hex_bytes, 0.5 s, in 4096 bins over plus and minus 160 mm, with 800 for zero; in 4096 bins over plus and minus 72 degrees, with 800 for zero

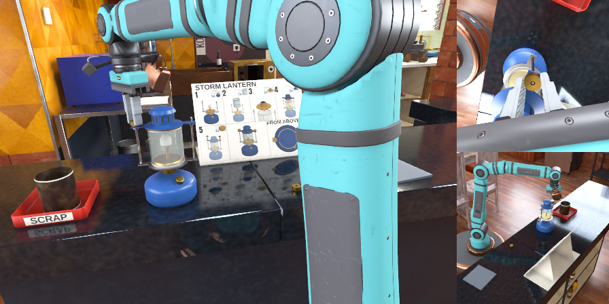R -247 191 743, 0 100 0, -69 0 72, 24. Camera 1224, -1 36 93, 100 3 0

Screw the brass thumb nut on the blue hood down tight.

7EE7FC8018008008FFFFF
